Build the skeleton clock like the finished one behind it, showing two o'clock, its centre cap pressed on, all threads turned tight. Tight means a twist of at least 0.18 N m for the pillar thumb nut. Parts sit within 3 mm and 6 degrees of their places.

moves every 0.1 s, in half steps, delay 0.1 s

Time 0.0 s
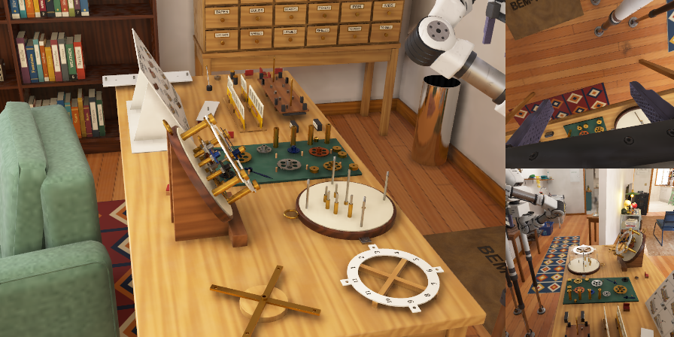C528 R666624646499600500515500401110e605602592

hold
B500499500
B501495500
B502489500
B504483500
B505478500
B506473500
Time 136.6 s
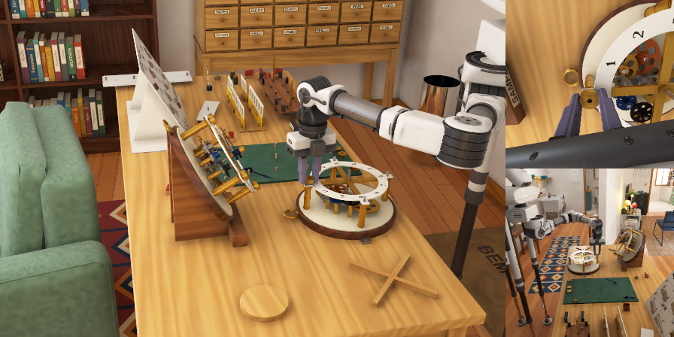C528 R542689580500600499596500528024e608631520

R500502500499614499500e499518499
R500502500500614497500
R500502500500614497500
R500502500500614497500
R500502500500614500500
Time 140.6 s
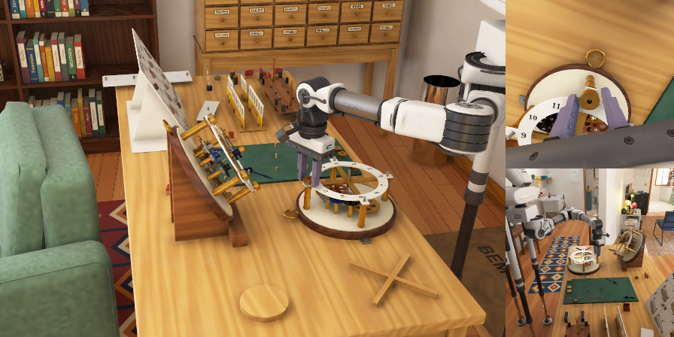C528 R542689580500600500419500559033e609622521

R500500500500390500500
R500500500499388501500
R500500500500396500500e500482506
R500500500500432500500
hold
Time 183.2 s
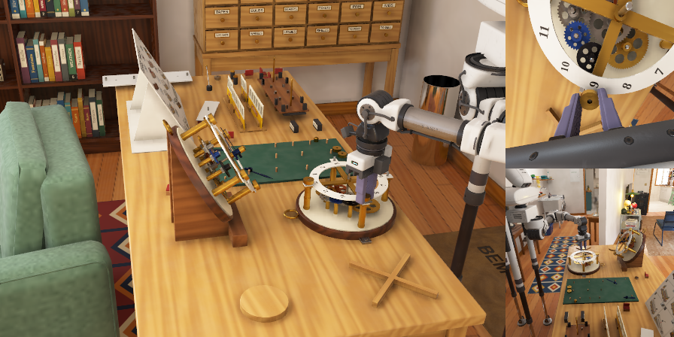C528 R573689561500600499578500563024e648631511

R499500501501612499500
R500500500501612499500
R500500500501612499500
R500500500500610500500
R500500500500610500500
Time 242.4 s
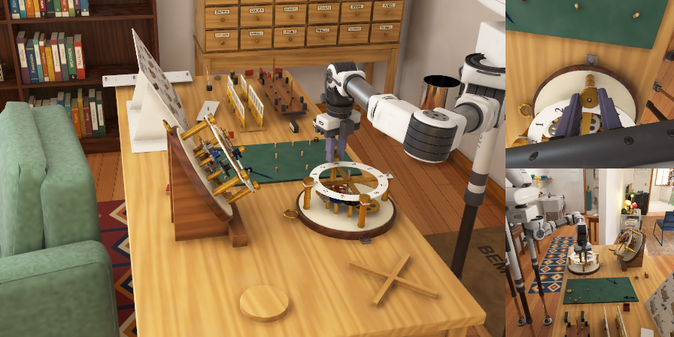C528 R561689611500600499590501544024e594632529

R500498506501618499500
R502498504501618499500
R502498504500618497500
R502498504500618497500e493522504
R502498504500614497500
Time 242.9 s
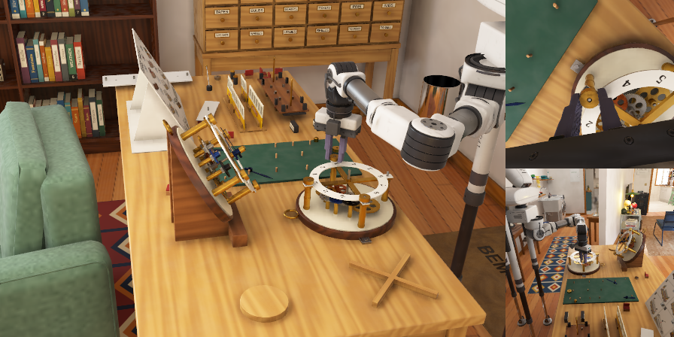C528 R561689611499600499583500445024e594636528

R503498506500596497500
R504498504500574497500
R503498503500564497500
R503498503500562497500
R503498503501562499500
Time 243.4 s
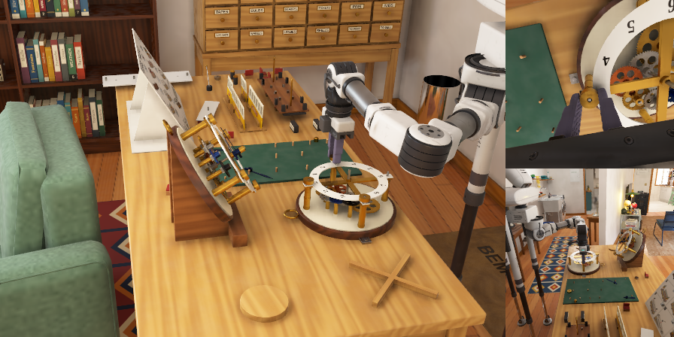C528 R561689611499600499521499402024e593640529

R503498503500558500500
R503498503500538500500
hold
hold
R500498503500516500500
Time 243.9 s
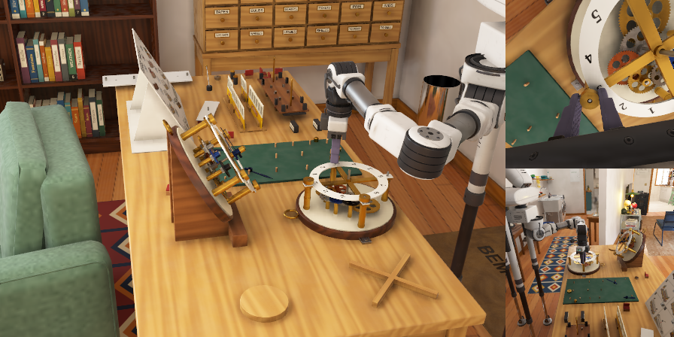C528 R561689611499600499484499401025e593641529

R500498503500530500500
R500498503501538499500
R500498503501538499500
R500498503500536500500
R501498501500536500500
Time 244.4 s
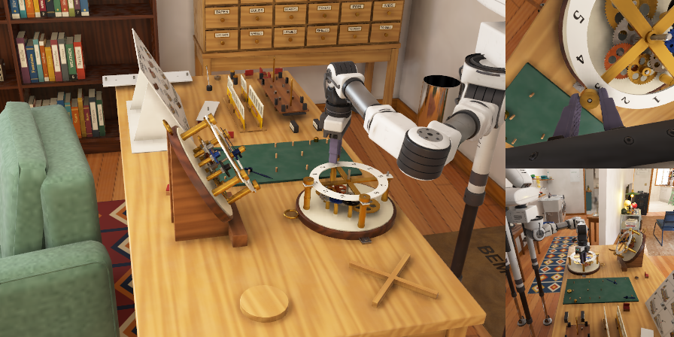C528 R561689611500600499462499407026e593642529

R501498501500536500500
R501498501500536500500
R500498503500536500500
R500498503501534499500
R500498503501522499500
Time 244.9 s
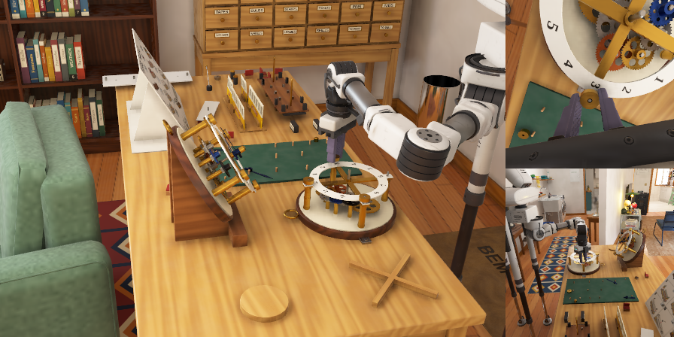C528 R561689611500600498435498424025e593642529

hold
hold
R501498501501500501510
R501498501501500501509
hold
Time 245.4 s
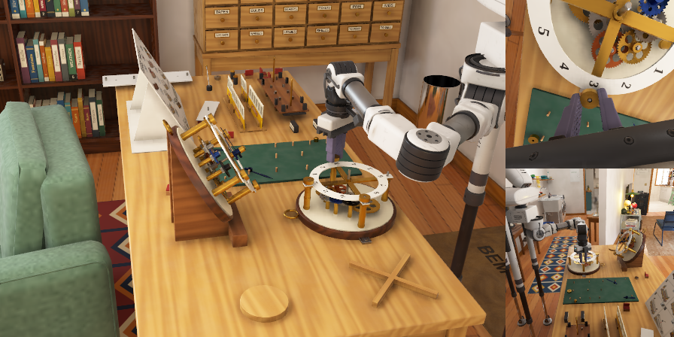C528 R561689612500600499428499430024e593643529

R501498501500500500500
hold
hold
R500502500500492500500
R500500500500458500500e500502500
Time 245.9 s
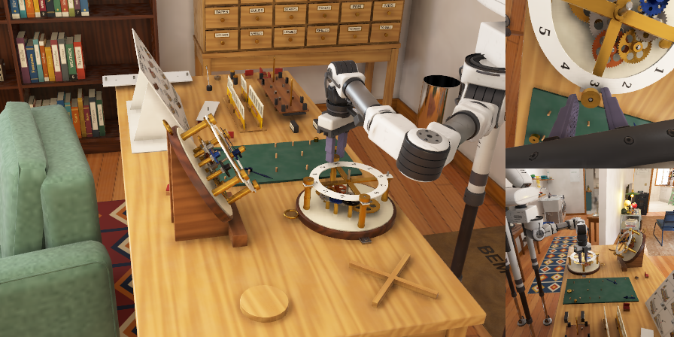C528 R561689612500600499428499430033e593643529

R500500500500418500500
R499500501500396500500
R500500500500392500500
R500500500500392500500
R500500500500392500500e501494499
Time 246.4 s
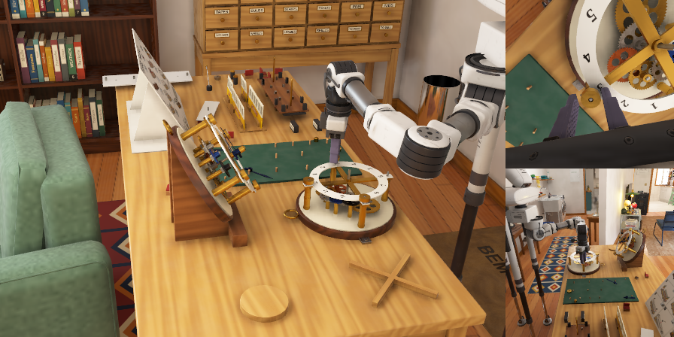C528 R561689612500600499487499401033e593641529

R500500500500392500500
R500500500500400503500
R500500500499436501500
R500500500500474500500
R500500500
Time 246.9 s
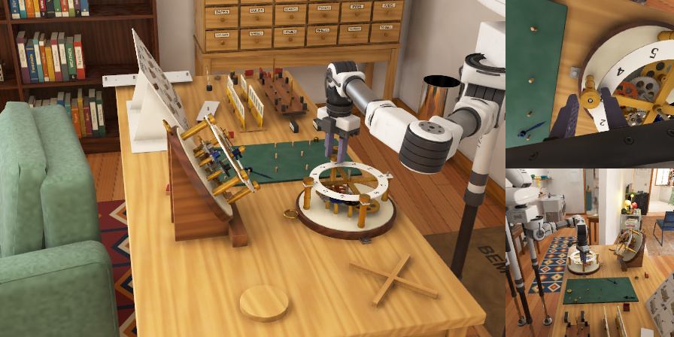C528 R561689612499600499566499425033e593638529

R500500500500500500467
hold
hold
hold
hold
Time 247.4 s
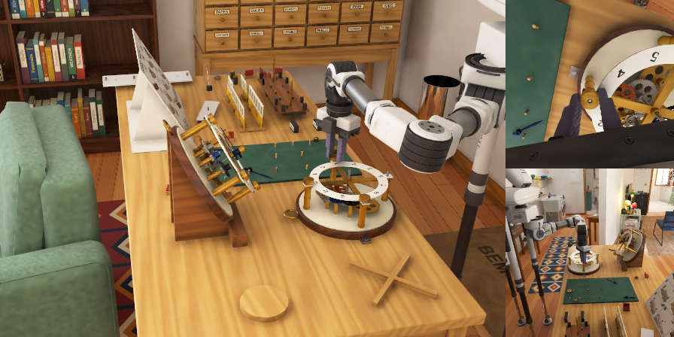C528 R561689612500600498567499426024e593638529

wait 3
R499500501501506501500
R499500501501510501500
R499500501500514500500
R499500501500516500500
R499500501500516500500
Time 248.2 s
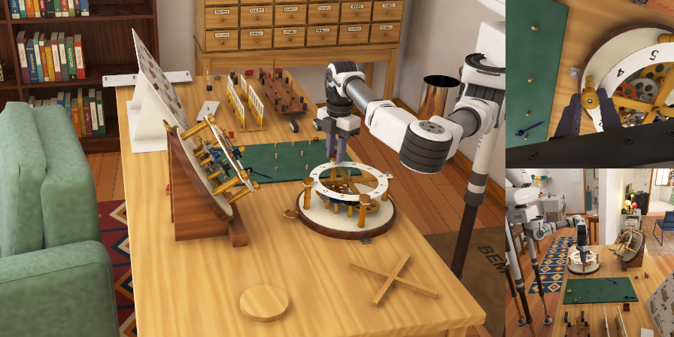C528 R561689612500600499564499423024e593638529

R499500501501516501500
R499500501501516501500
R499500501500516500500
R499500501500516500500
R499500501500516500500
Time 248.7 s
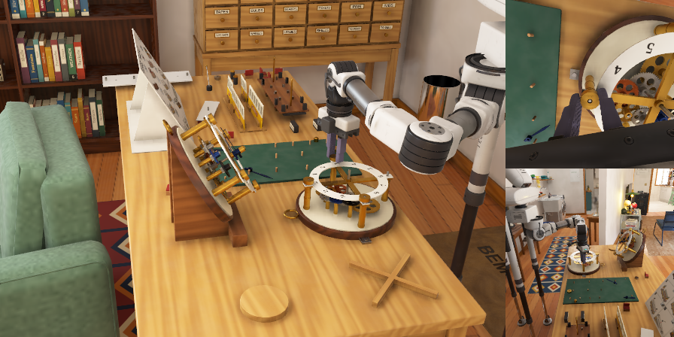C528 R561689612500600499556499417025e593638529

R499500501500516500500
R499500501500516500500
R499500501500516500500
R499500501501516501500
R499500501501516501500
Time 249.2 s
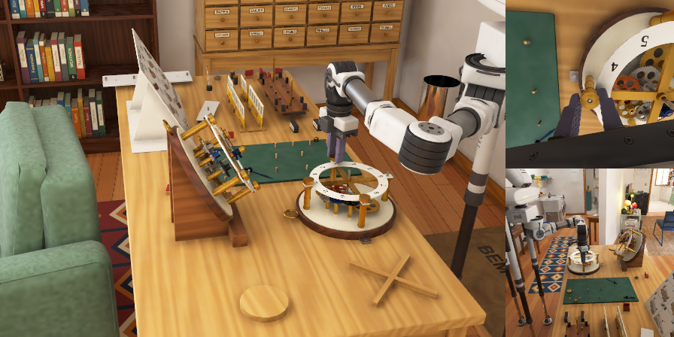C528 R561689612500600498546499411025e593639529

R499500501501514499500
R500500503501510499500
hold
hold
R500500503500504500510
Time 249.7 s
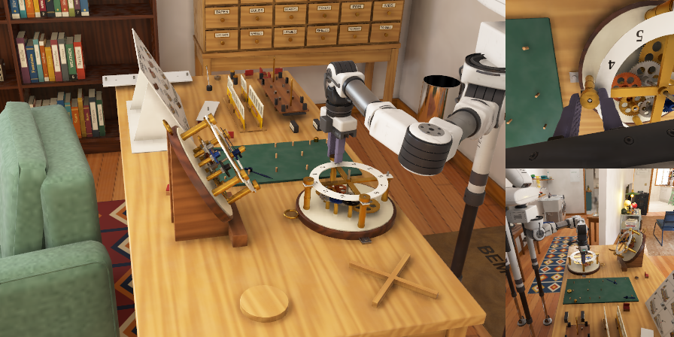C528 R561689612500600499539499408025e593639529

R500500503500504500507
hold
R500500500
R500500500500482500500
R500500500500448500500
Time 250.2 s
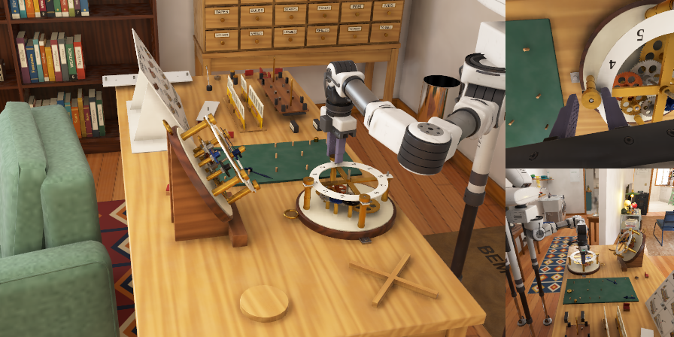C528 R561689612500600499538499407032e593639529

R500500500500440500500
R501500499501464501500
hold
R500500500
R497500500500502500467
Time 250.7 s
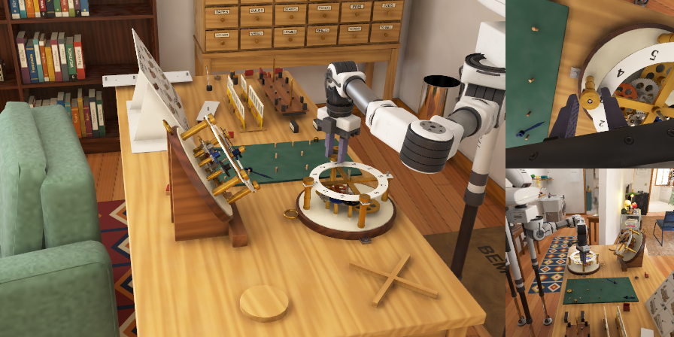C528 R561689612500600499565500424032e594638528

hold
R500500500
hold
hold
hold
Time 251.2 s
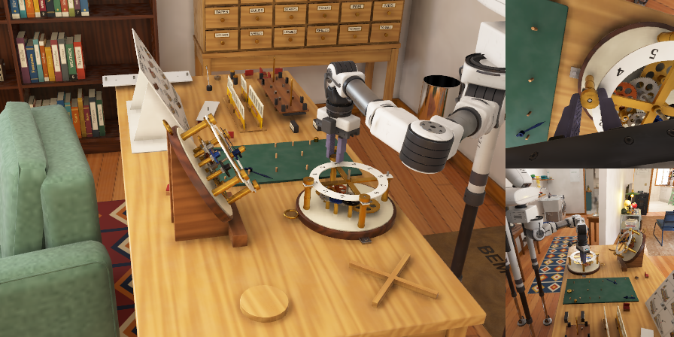C528 R561689612500600499564500423024e593638529

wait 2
R501500501500502500500
R501500501500504500500
R501500501500508500500
R501500501500510500500
R499500501500510500500
R499500501500510500500
R499500501500510500500
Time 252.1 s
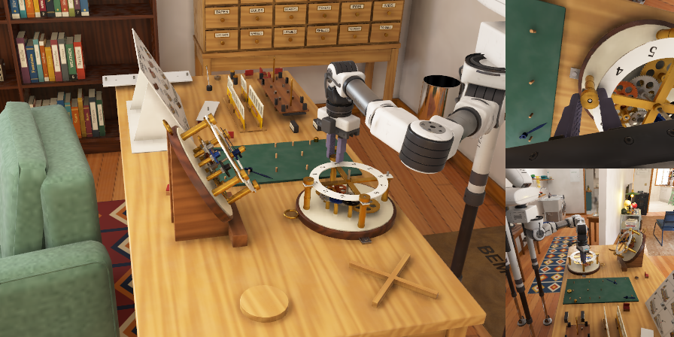C528 R561689612500600499561499421024e593638529

R499500501500510500500
R499500501500510500500
R499500501500510500500
R499500501500510500500
R499500501500512500500
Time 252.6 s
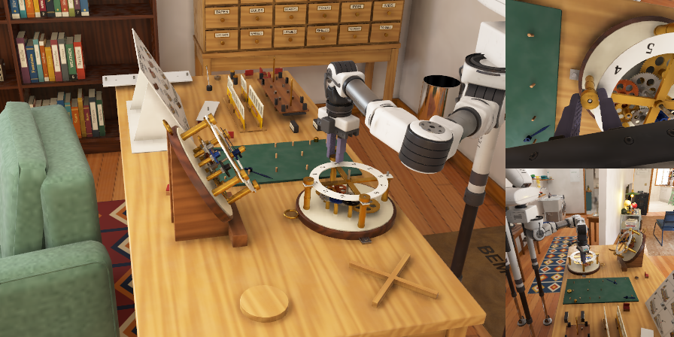C528 R561689612500600499557499418024e593638529

R499500501500512500500
R499500501501510501500
R499500501501510501500
R499500501500510500500
R499500501500510500500
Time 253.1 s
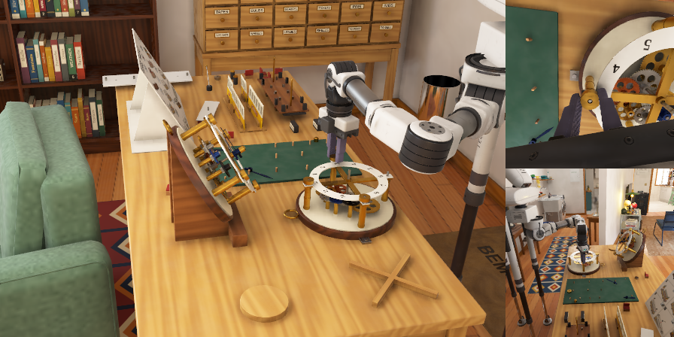C528 R561689612500600499551499414024e593638529

R497500500500510500500
R497500500501510501500e501510499
R497500500501510501500
R499500501500510500500
R499500501500510500500
